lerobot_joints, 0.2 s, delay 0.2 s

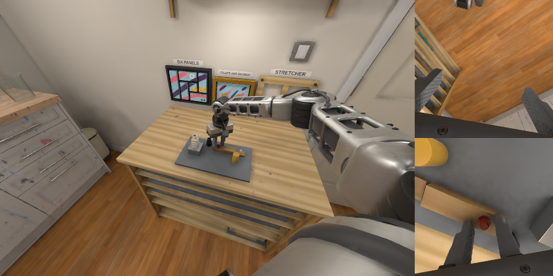R joints 79 43 -97 68 -92 74 -150, 532 -312 49, 0 0 -100, 8 100 0, 28. L joints -15 113 34 133 -62 87 -129, 292 279 292, 0 0 -100, 0 100 0, 110. Torso joints 435. Base. Head -27 41. Camera 115 -38 516, 68 -34 -65, -45 -89 0
{"right_j1.pos": 78.6, "right_j2.pos": 43.4, "right_j3.pos": -96.7, "right_j4.pos": 67.9, "right_j5.pos": -92.3, "right_j6.pos": 73.6, "right_j7.pos": -150.0, "right_grip.pos": 26, "left_j1.pos": -14.9, "left_j2.pos": 112.5, "left_j3.pos": 33.6, "left_j4.pos": 132.5, "left_j5.pos": -62.5, "left_j6.pos": 87.4, "left_j7.pos": -128.6, "left_grip.pos": 100, "t1.pos": 434.6, "forward.pos": 0.0, "left.pos": 0.0, "turn_left.pos": 0.0, "pan.pos": -26.9, "tilt.pos": 40.7}

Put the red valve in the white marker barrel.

{"right_j1.pos": 78.7, "right_j2.pos": 43.4, "right_j3.pos": -96.6, "right_j4.pos": 68.0, "right_j5.pos": -92.3, "right_j6.pos": 73.7, "right_j7.pos": -149.9, "right_grip.pos": 6, "left_j1.pos": -14.9, "left_j2.pos": 112.5, "left_j3.pos": 33.6, "left_j4.pos": 132.5, "left_j5.pos": -62.5, "left_j6.pos": 87.4, "left_j7.pos": -128.6, "left_grip.pos": 100, "t1.pos": 434.7, "forward.pos": -0.1, "left.pos": 0.0, "turn_left.pos": 0.0, "pan.pos": -26.9, "tilt.pos": 40.7}
